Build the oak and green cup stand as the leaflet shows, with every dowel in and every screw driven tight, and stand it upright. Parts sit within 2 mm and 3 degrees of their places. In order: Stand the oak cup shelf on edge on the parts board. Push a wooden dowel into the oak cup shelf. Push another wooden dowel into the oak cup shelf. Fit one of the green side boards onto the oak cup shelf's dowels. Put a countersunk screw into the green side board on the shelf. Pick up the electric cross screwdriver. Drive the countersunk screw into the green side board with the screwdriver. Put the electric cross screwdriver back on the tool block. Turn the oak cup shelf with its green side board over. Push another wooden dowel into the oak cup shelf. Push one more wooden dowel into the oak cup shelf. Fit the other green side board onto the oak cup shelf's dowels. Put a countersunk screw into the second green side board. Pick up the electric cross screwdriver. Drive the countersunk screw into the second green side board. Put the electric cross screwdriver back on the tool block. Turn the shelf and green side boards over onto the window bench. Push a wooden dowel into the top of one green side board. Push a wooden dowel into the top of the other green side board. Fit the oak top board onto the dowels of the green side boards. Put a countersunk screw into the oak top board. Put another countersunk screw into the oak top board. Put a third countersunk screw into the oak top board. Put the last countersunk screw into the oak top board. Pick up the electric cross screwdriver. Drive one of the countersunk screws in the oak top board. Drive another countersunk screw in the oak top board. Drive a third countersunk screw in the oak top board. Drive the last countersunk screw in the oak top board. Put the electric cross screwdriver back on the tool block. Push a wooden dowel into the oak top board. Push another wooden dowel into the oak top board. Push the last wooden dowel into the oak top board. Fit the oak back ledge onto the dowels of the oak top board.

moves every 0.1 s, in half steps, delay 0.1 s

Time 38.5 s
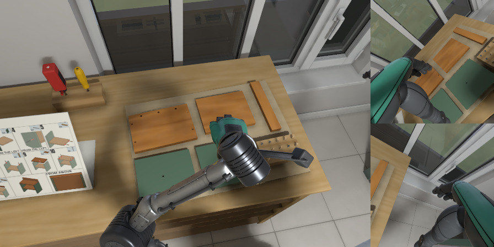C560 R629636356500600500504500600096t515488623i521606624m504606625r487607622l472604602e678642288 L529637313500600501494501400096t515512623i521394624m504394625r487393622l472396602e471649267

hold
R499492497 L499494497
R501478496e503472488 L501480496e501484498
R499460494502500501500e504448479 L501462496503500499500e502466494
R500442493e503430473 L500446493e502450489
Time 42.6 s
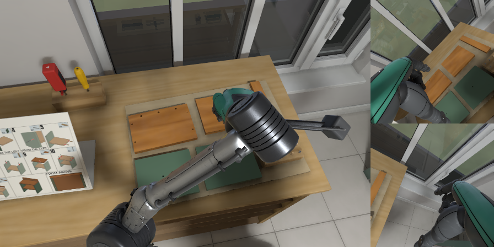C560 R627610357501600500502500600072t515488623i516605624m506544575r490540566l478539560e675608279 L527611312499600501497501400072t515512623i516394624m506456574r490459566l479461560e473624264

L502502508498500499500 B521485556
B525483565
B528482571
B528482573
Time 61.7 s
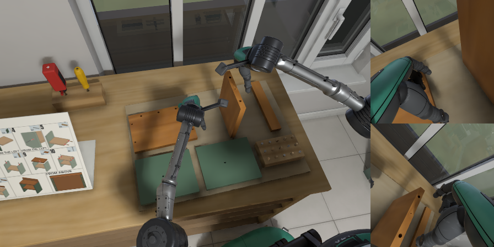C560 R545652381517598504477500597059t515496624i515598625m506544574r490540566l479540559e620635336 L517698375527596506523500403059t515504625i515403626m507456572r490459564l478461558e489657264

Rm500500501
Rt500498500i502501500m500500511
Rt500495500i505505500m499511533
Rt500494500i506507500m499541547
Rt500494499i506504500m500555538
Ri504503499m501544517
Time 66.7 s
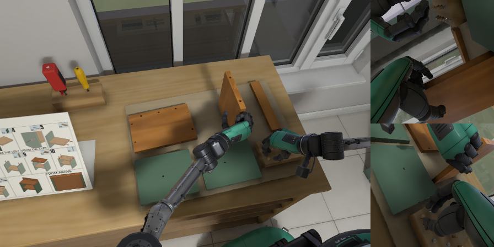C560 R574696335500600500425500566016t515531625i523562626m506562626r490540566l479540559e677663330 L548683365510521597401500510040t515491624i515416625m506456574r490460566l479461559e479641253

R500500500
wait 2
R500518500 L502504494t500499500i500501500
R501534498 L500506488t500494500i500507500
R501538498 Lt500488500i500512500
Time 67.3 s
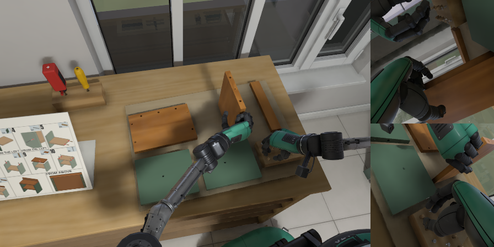C560 R574697335500600500425500566016t515531625i523562626m506562626r490540566l479540559e677664329 L548683364510521597401500510040t515490624i515416625m506456574r490460566l479461559e479641252

R501530498 L499500497t500489500i500512500
R500516500 Lt500490500i500511500
Lt500492500i500505500
Lt500498500i500505500
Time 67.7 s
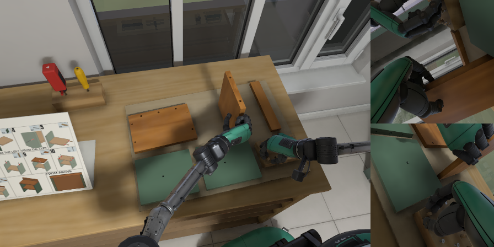C560 R574704335500600500425500566016t515531625i523562626m506562626r490540566l479540559e678666328 L548684363510521597401500510021t515479624i515429625m506457574r490460566l479461559e479642251

R501500498t500503500i500496500m500497500 Lt500497500
Rt500505500i500494500m500494500 Lt500501500
Rt500505500i500494500 Lt500499500
Rt500505500i500494500m500494500 Lt500499500i500502500
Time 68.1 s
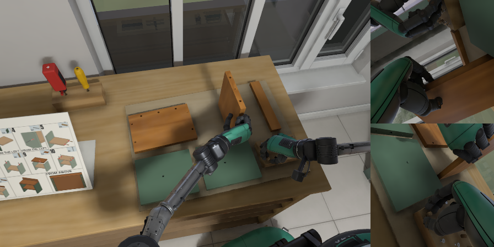C560 R574704335500600500425500566010t515534625i524559626m506559626r490540566l479540559e678666328 L548684363510521597401500510015t515475624i515433625m506457574r490460566l479461559e479642251

Rt500505500i500494500m500494500 Lm500500499r500500499l500500499
Rt500505500i500494500 Li499500500m500500501r500500501l500500501
R500498500t500502499i500498499m500499499 Lt500499500i500499500
R500490500 Lr500500501l500500501
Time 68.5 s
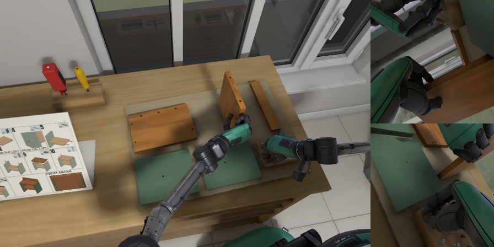C560 R574704335500600500425500566000t515538625i524553626m506553626r490540566l479540559e678666328 L548684363510521597401500510014t515474624i515434626m506457573r490460565l479461559e479642251

R500480500r500500499l500500499
R500476500
R499472502
R498458503
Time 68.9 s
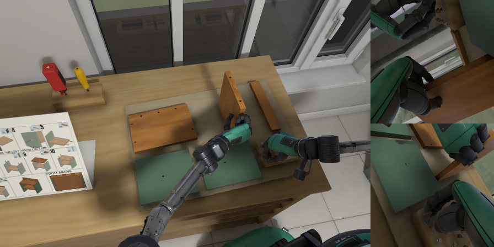C560 R574701335500600500425500566000t515538624i524553625m506554625r490540565l479540559e678665328 L548684363510521597401500510014t515473624i516433626m506457575r490460566l478461560e479642251

R496444509
R489438531
R483438556r500501499
R481440573
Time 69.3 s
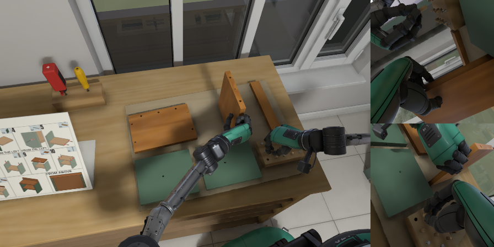C560 R573690338500600500425500566000t515538624i524553625m506554625r490540565l479540558e675662331 L548684363510521597401500510014t515473624i516433626m506457575r490460566l478461560e479642251

R478442581
R474442583
R471442581
R466444578
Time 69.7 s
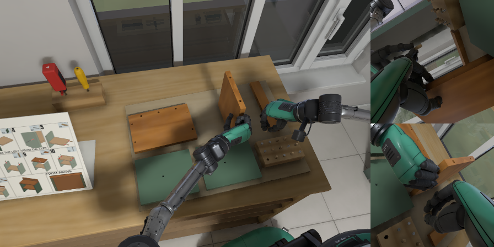C560 R569680352500600499425501566000t515538624i524553625m506554625r490541564l479540558e668657335 L548684363510521597401500510014t515473624i516433626m506457575r490460566l478461560e479642251

R461446575
R453446572
R448446571e432458515
R443446568
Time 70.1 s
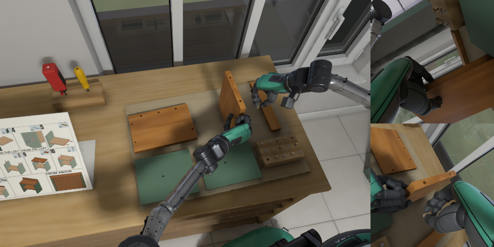C560 R560667370500600499425501566000t515538624i524553625m506554625r490541564l479540558e656651339 L548684363510521597401500510014t515473624i516433626m506457575r490460566l478461560e479642251

R440446566
R438448565
R439454563
R450470551
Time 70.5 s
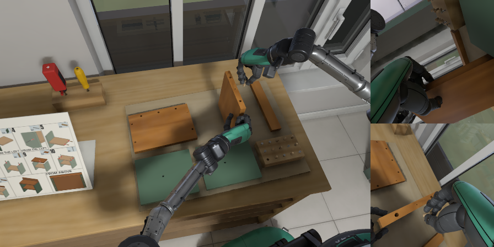C560 R547655384501600499425501566000t515538624i524553625m506554625r490541564l479540558e638641340 L548684363510521597401500510014t515473624i516433626m506457575r490460566l478461560e479642251

R463490538
R480516523
R493534510
R501528503
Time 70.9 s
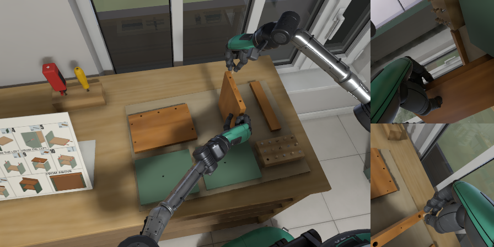C560 R539653392501600499425501566000t515538624i524553625m506554625r490541564l479540558e626635338 L548684363510521597401500510014t515473624i516433626m506457575r490460566l478461560e479642251

hold
hold
hold
hold
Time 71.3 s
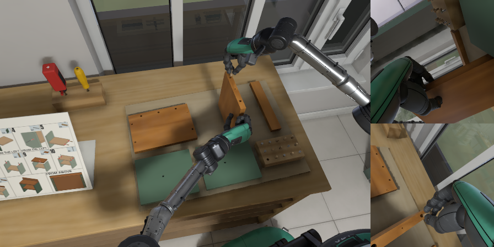C560 R539656392500600500425500566000t515538624i524553625m506554625r490541564l479540558e627638338 L548684363510521597401500510014t515473624i516433626m506457575r490460566l478461560e479641251

hold
L501498498
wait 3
R499500497
R498502496
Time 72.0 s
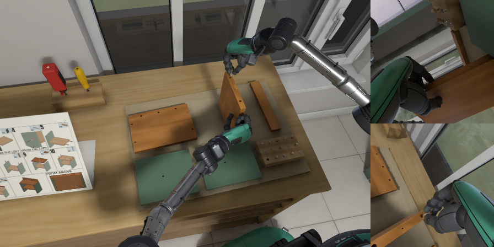C560 R539656392500600500425500566000t515538624i524553625m506554625r490541564l479540558e627638338 L548684363510521597401500510014t515473624i516433626m506457575r490460566l478461560e479641251

R498504496
R498504496
R499506497
R500508500
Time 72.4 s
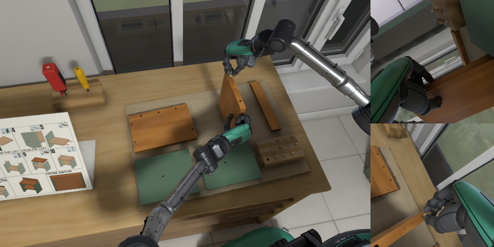C560 R539657391500600500425500566000t515538624i524553625m506554625r490541564l479540558e627638338 L548684363510521597401500510014t515473624i516433626m506457575r490460566l478461560e479641251

R502510501
R502508501
R500504500t500499500i500501500m500501500
Rt500495500i500506500m500506500r500499501l500500501
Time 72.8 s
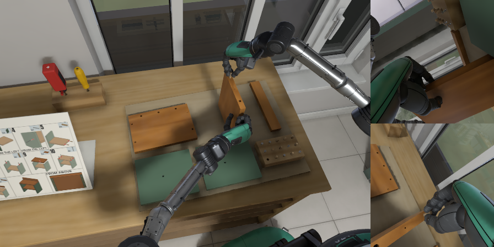C560 R539659392500600500425500566000t515538624i524553625m506553625r490541564l479540558e628639338 L548684363510521597401500510014t515473624i516433626m506457575r490460566l478461560e479641251

Rt500493500i500508500m500508500r500500502
R501500498i500508500m500508500r500500502
Rm500504500r500500501
Ri500502500
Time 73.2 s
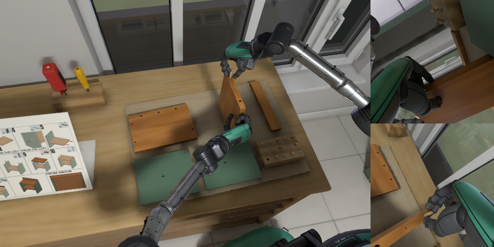C560 R539659391500600500425500566014t515532624i524561625m506562625r490541566l478540559e628639338 L548684363510521597401500510014t515473624i516433626m506457575r490460566l478461560e479641251

hold
R500496500
R500478500
R499462502
